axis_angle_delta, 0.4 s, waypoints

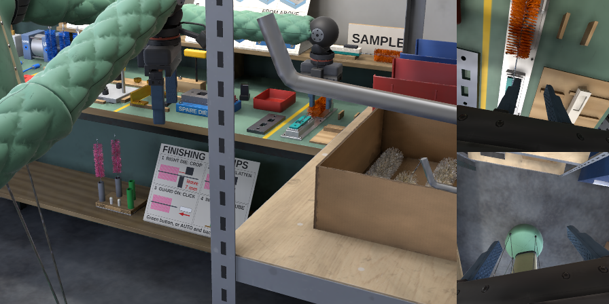R 586 -259 305, 0 0 -100, 0 -100 0, 110. L 885 490 67, 0 -1 -100, 93 -36 0, 39. Base. Camera 840 -1480 726, -10 92 -38, 99 11 -1

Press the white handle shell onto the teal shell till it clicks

right position: 0.0 -0.1 -0.1; rotation: 0.73 0.68 0.03 0.1
left position: 8.8 -10.3 -0.4; rotation: 0.30 0.37 -0.88 1.1; gripper: 4.6
base: 0.0 0.0 0.0
